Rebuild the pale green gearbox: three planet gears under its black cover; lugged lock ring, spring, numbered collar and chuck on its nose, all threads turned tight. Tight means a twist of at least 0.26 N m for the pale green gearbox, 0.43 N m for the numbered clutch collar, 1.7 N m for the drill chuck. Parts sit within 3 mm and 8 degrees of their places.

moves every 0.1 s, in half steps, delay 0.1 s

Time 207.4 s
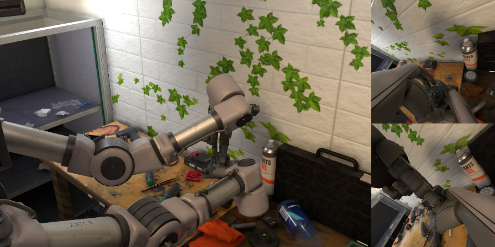C525 R511651496416515552554515583003t528565599i526608622m505557621r489554622l460602603e482620395 L523638493496598481517482403058t515490624i524417625m505417625r489460566l473462559e458611444

hold
L500500500
hold
hold
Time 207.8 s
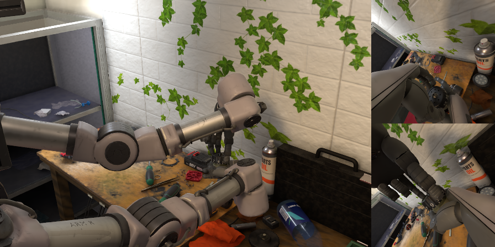C525 R511652496416515552554515583003t528565599i526608622m505557621r489554622l460602603e482620395 L522638493495598481533484407058t515490624i524417625m505417625r489460566l473462559e460604446

hold
hold
L502502499
hold
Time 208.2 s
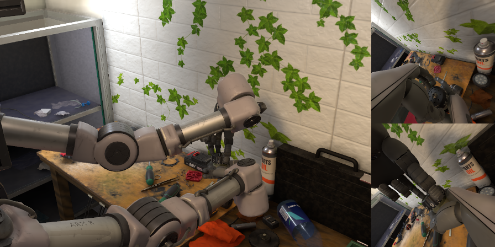C525 R511651496416515552554515583003t528565599i526608622m505557621r489554622l460602603e482620395 L522638493495598481533483407058t515490624i524417625m505417625r489460566l473462559e460605446

hold
hold
L500500500499500498500t500497500i500503500m500503500
L502500499499502498500t500495500i500505500m500505500
Li500505500m500505500
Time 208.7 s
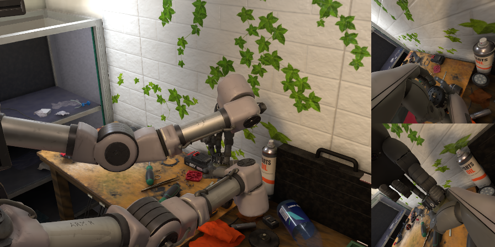C525 R511651496416515552554515583003t528565599i526608622m505557621r489554622l460602603e482620395 L523639493496598480533483407055t515488624i524418625m505419625r489460566l473462559e460605446

L500498500502506499500t500496500i500505500m500505500
L500498500500514497500t500496500i500505500m500500501
L500500500498528494500t500494500i500503500m500503500
L502500499497560487500t501477495i499511498m500511497r500500498l500500498
